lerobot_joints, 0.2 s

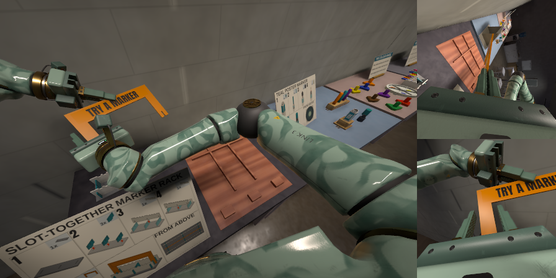R joints 85 -4 -100 99 10 -78 -59, 473 222 368, 78 62 -3, 62 -78 -4, 48. L joints 94 45 -85 68 -54 79 -36, 581 170 401, 8 -90 -42, -47 -41 78, 3. Torso joints 395. Base. Camera 125 -21 629, 66 -18 -73, -26 -97 0
{"right_j1.pos": 85.5, "right_j2.pos": -4.0, "right_j3.pos": -99.7, "right_j4.pos": 98.9, "right_j5.pos": 10.2, "right_j6.pos": -77.6, "right_j7.pos": -58.7, "right_grip.pos": 44, "left_j1.pos": 93.9, "left_j2.pos": 45.3, "left_j3.pos": -85.3, "left_j4.pos": 68.5, "left_j5.pos": -53.7, "left_j6.pos": 78.8, "left_j7.pos": -36.1, "left_grip.pos": 2, "t1.pos": 395.3, "forward.pos": 0.0, "left.pos": 0.0, "turn_left.pos": 0.0}

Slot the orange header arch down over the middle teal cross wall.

{"right_j1.pos": 84.8, "right_j2.pos": -2.8, "right_j3.pos": -99.4, "right_j4.pos": 102.1, "right_j5.pos": 10.8, "right_j6.pos": -80.1, "right_j7.pos": -58.8, "right_grip.pos": 80, "left_j1.pos": 93.9, "left_j2.pos": 45.3, "left_j3.pos": -85.3, "left_j4.pos": 68.6, "left_j5.pos": -53.7, "left_j6.pos": 78.7, "left_j7.pos": -36.0, "left_grip.pos": 0, "t1.pos": 395.4, "forward.pos": 0.1, "left.pos": 0.1, "turn_left.pos": 0.0}
